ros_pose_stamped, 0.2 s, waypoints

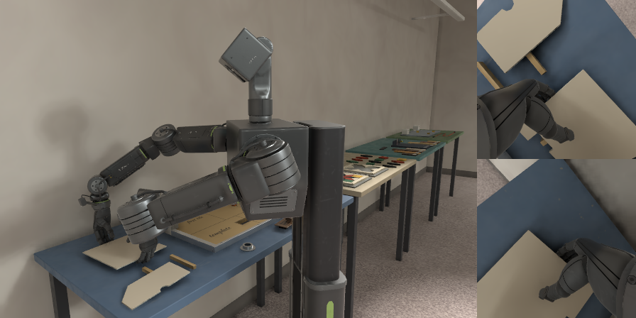R 540 -304 18, -49 50 -71, 50 -50 -70, 61, tips 13 3 105, 18 76 105, 3 77 105, -10 77 102, -23 78 91. L 436 -197 21, 55 -58 -61, 43 -43 79, 61, tips 13 -2 105, 18 -76 106, 4 -76 106, -10 -77 102, -24 -79 90. Base. Camera 243 893 527, -14 -97 -19, -99 15 -2
right_pose: {position: {x: 0.5402, y: -0.3044, z: 0.0179}, orientation: {x: -0.855, y: -0.351, z: 0.142, w: 0.353}}
right_gripper: {position: 0.0613}
right_thumb: {thumb_x: 0.0127, thumb_y: 0.0026, thumb_z: 0.1049}
right_index: {index_x: 0.0175, index_y: 0.0761, index_z: 0.1053}
right_middle: {middle_x: 0.0034, middle_y: 0.0769, middle_z: 0.1050}
right_ring: {ring_x: -0.0104, ring_y: 0.0773, ring_z: 0.1021}
right_little: {little_x: -0.0229, little_y: 0.0779, little_z: 0.0907}
left_pose: {position: {x: 0.4358, y: -0.1974, z: 0.0209}, orientation: {x: 0.830, y: 0.340, z: 0.160, w: 0.413}}
left_gripper: {position: 0.0615}
left_thumb: {thumb_x: 0.0127, thumb_y: -0.0020, thumb_z: 0.1048}
left_index: {index_x: 0.0176, index_y: -0.0762, index_z: 0.1058}
left_middle: {middle_x: 0.0035, middle_y: -0.0760, middle_z: 0.1057}
left_ring: {ring_x: -0.0104, ring_y: -0.0773, ring_z: 0.1022}
left_little: {little_x: -0.0236, little_y: -0.0786, little_z: 0.0901}
base: {forward: 0.0000, left: 0.0000, turn_left: 0.000}

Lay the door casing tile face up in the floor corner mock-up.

right_pose: {position: {x: 0.5399, y: -0.3036, z: 0.0314}, orientation: {x: -0.857, y: -0.345, z: 0.142, w: 0.355}}
right_gripper: {position: 0.0625}
right_thumb: {thumb_x: 0.0128, thumb_y: 0.0023, thumb_z: 0.1050}
right_index: {index_x: 0.0176, index_y: 0.0769, index_z: 0.1055}
right_middle: {middle_x: 0.0034, middle_y: 0.0773, middle_z: 0.1051}
right_ring: {ring_x: -0.0105, ring_y: 0.0766, ring_z: 0.1022}
right_little: {little_x: -0.0230, little_y: 0.0787, little_z: 0.0907}
left_pose: {position: {x: 0.4385, y: -0.1988, z: 0.0348}, orientation: {x: 0.830, y: 0.335, z: 0.157, w: 0.418}}
left_gripper: {position: 0.0634}
left_thumb: {thumb_x: 0.0128, thumb_y: -0.0019, thumb_z: 0.1048}
left_index: {index_x: 0.0176, index_y: -0.0759, index_z: 0.1055}
left_middle: {middle_x: 0.0036, middle_y: -0.0789, middle_z: 0.1060}
left_ring: {ring_x: -0.0105, ring_y: -0.0772, ring_z: 0.1022}
base: {forward: 0.0005, left: 0.0003, turn_left: 0.001}
